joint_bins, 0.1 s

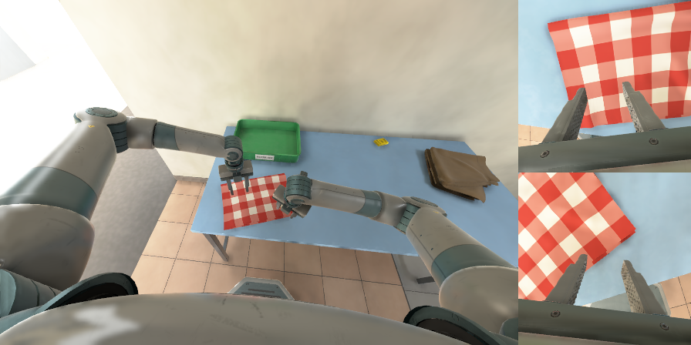R joints 48 29 -79 123 41 -98 116, 459 -77 99, 20 2 -98, -49 -86 -12, 56. L joints 79 31 -110 104 76 -68 95, 541 134 102, -3 -1 -100, 31 -95 0, 58. Torso joints 861. Base. Head 5 52. Camera 131 7 779, 61 5 -79, 9 -100 0

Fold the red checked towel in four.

131 124 124 125 130 128 118 112 128 126 128 118 135 130 119 115 128 128 128 128 128 128
